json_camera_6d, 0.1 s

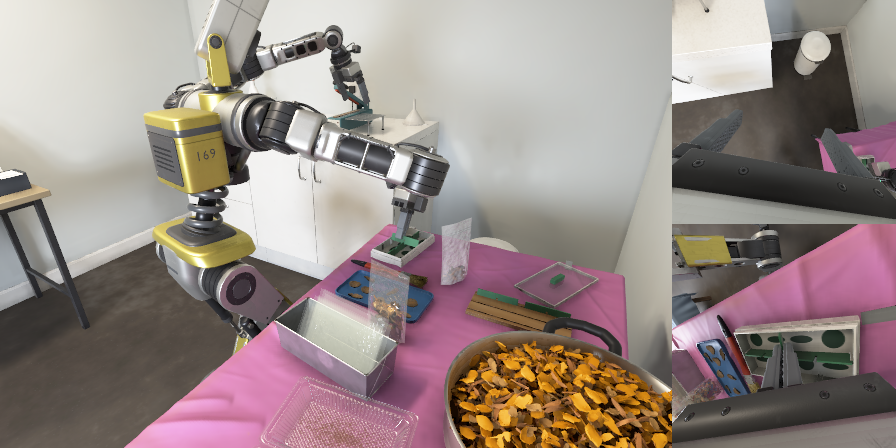R 179 29 1065, -25 96 8, 60 9 80, 2. L 67 -436 1335, 36 72 59, 57 33 -75, 110. Base. Camera 520, -4 -91 -42
{"right": {"position": [0.179, 0.029, 1.065], "rotation": [-0.761, -0.251, 0.598, 0.597, 0.090, 0.797], "gripper": 0.002}, "left": {"position": [0.067, -0.436, 1.335], "rotation": [0.739, -0.609, 0.287, 0.567, 0.333, -0.754], "gripper": 0.110}, "base": [0.000, 0.000, 0.000]}

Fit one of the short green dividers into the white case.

{"right": {"position": [0.180, 0.031, 1.067], "rotation": [-0.761, -0.252, 0.598, 0.598, 0.088, 0.797], "gripper": 0.000}, "left": {"position": [0.067, -0.436, 1.335], "rotation": [0.740, -0.609, 0.287, 0.567, 0.333, -0.754], "gripper": 0.110}, "base": [0.000, 0.000, 0.000]}
